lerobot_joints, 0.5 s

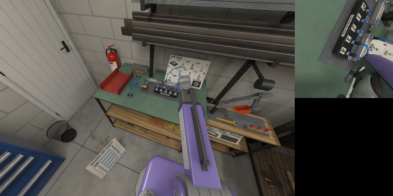R joints -15 95 73 -19 -66 -54, 684 78 995, 24 -70 -67, 57 66 -49, 9, tips 18 28 104, 17 68 105, 6 36 87, -9 31 78, -19 32 71. Torso joints 642. Base. Head 20 50. Camera 28 198 1617, 60 22 -77, 34 -94 0
{"j1.pos": -14.8, "j2.pos": 95.2, "j3.pos": 73.3, "j4.pos": -19.0, "j5.pos": -66.3, "j6.pos": -53.8, "grip.pos": 10, "thumb_x.pos": 17.7, "thumb_y.pos": 27.7, "thumb_z.pos": 103.9, "index_x.pos": 17.4, "index_y.pos": 68.2, "index_z.pos": 105.2, "middle_x.pos": 6.3, "middle_y.pos": 35.9, "middle_z.pos": 86.7, "ring_x.pos": -9.1, "ring_y.pos": 31.3, "ring_z.pos": 78.1, "little_x.pos": -18.6, "little_y.pos": 31.9, "little_z.pos": 70.6, "t1.pos": 642.0, "forward.pos": 0.0, "left.pos": 0.0, "turn_left.pos": 0.0, "pan.pos": 20.1, "tilt.pos": 50.0}

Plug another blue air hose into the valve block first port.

{"j1.pos": 0.7, "j2.pos": 90.3, "j3.pos": 48.5, "j4.pos": 0.8, "j5.pos": -72.0, "j6.pos": -75.0, "grip.pos": 10, "thumb_x.pos": 16.8, "thumb_y.pos": 27.2, "thumb_z.pos": 103.7, "index_x.pos": 17.1, "index_y.pos": 68.5, "index_z.pos": 104.7, "middle_x.pos": 6.2, "middle_y.pos": 36.1, "middle_z.pos": 86.5, "ring_x.pos": -8.4, "ring_y.pos": 31.0, "ring_z.pos": 77.4, "little_x.pos": -17.4, "little_y.pos": 32.7, "little_z.pos": 70.1, "t1.pos": 642.1, "forward.pos": -0.1, "left.pos": 0.2, "turn_left.pos": 0.0, "pan.pos": 20.1, "tilt.pos": 50.0}
